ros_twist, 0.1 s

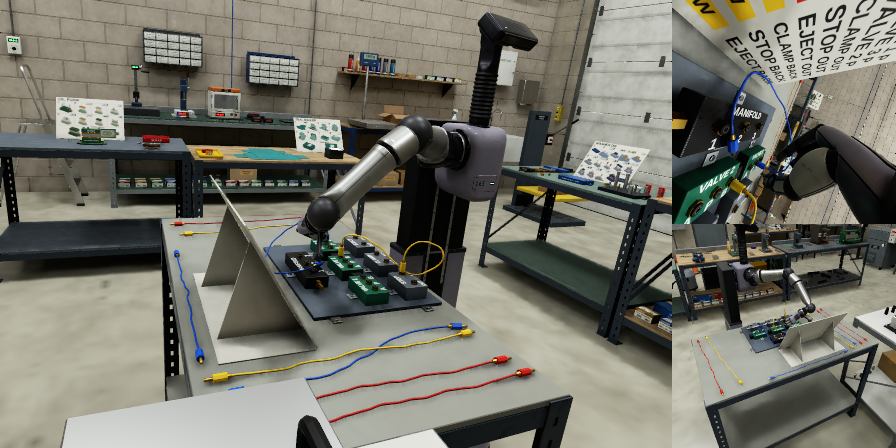R 156 -535 123, -45 68 -58, -83 -56 0, 11, tips 12 23 105, 12 56 106, 6 36 63, -8 34 56. Base. Camera 1202 -959 503, -87 39 -29, 38 92 8

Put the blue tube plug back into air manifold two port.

twist: {linear: {x: 0.000, y: 0.000, z: 0.000}, angular: {x: 0.00, y: 0.00, z: 0.00}}
gripper: {position: 0.011}
thumb: {thumb_x: 0.000, thumb_y: 0.000, thumb_z: 0.000}
index: {index_x: 0.000, index_y: 0.000, index_z: 0.000}
middle: {middle_x: 0.000, middle_y: 0.000, middle_z: 0.000}
ring: {ring_x: 0.000, ring_y: 0.000, ring_z: 0.000}
cmd_vel: {linear: {x: 0.000, y: 0.000}, angular: {z: 0.00}}
